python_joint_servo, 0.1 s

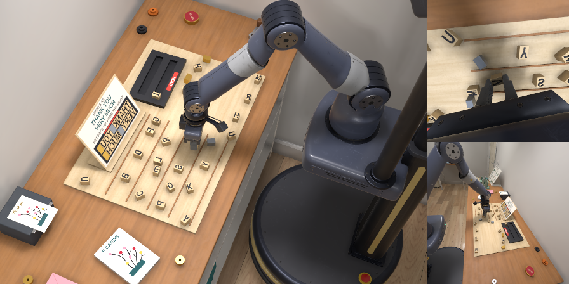R joints -26 51 86 0 42 -166, 483 209 43, 0 0 -100, -21 98 0, 24. Torso joints 531. Base. Camera 114 1168 1617, 17 -52 -84, -93 -37 4
arm.servo_j([-0.457, 0.899, 1.505, 0.001, 0.734, -2.899])
arm.gripper.move(0.024)
torso.move(0.531)
base.move(0.000, 0.000, 0.000)

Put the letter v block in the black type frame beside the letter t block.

arm.servo_j([-0.438, 0.846, 1.494, 0.001, 0.799, -2.882])
arm.gripper.move(0.015)
